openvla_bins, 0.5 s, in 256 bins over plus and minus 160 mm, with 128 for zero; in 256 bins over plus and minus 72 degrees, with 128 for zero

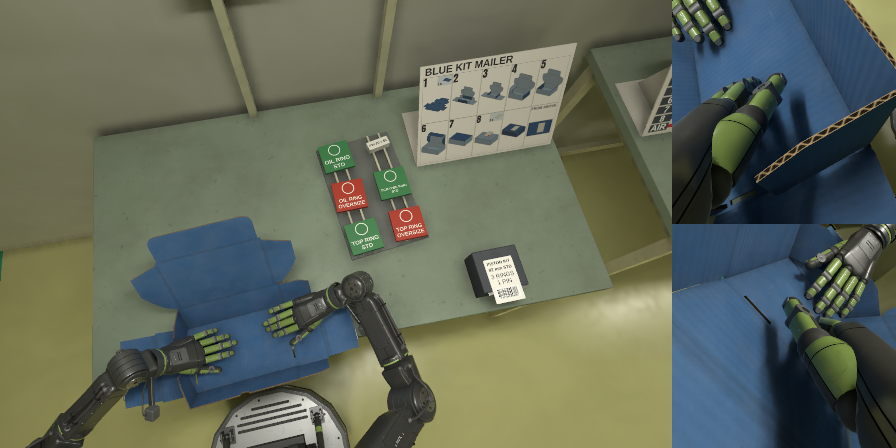R -96 265 1148, -34 36 87, -84 30 -45, 13, tips 55 104 74, 19 127 111, -2 137 116, -17 145 97, -40 123 85. L -365 358 1087, -17 37 91, -92 28 -28, 33, tips 56 -104 75, 27 -144 95, 5 -159 94, -17 -146 96, -40 -122 85. Base. Camera 1945, 0 -34 -94

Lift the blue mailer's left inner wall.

212 133 123 118 137 153 36 128 128 128 131 135 124 131 135 123 128 128 128 128 128 128 129 128 128 128 128 128 46 128 128 128 128 128 129 128 132 132 128 130 130 128 128 128 128 128 128
